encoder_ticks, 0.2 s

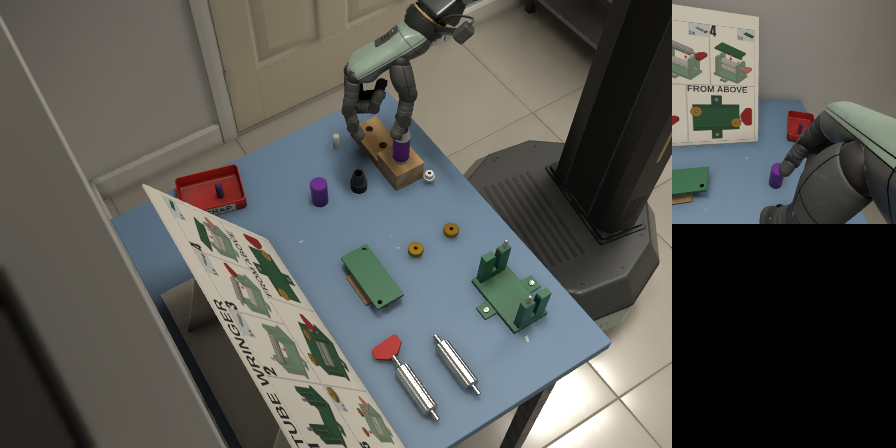R joints -16 0 112 -6 -67 45, 592 165 154, 17 39 -90, 93 -35 3, 23, tips 20 26 149, 20 84 150, 8 52 90, -13 48 79. Torso joints 832. Base. Camera 900 868 1036, -17 -53 -83, -93 37 -4
1863,2045,3323,1976,1283,2563,23,20,26,149,20,84,150,8,52,90,-13,48,79,832,0,0,2048

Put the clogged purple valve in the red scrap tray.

1809,2004,3354,1859,1290,2778,19,20,28,149,20,82,150,9,52,90,-13,48,80,832,0,0,2048
